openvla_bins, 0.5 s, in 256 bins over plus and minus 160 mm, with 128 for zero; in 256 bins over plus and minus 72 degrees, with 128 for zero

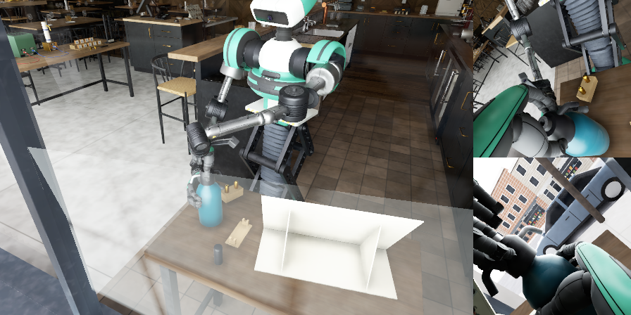R -97 130 1090, 68 39 -62, -73 34 -59, 87, tips 16 -9 124, 21 93 125, 4 93 126, -12 92 122, -28 93 108. L -98 53 1048, -2 85 52, 0 52 -85, 43, tips 17 -17 124, 24 -74 125, 6 -75 125, -10 -42 56, -22 -42 51. Base. Camera 802, 2 -86 -52

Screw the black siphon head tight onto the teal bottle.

128 128 128 128 128 128 190 128 128 128 128 128 128 128 128 128 128 128 128 128 129 127 127 128 128 128 129 128 76 129 140 131 129 123 129 128 122 130 128 127 128 128 128 128 128 128 128
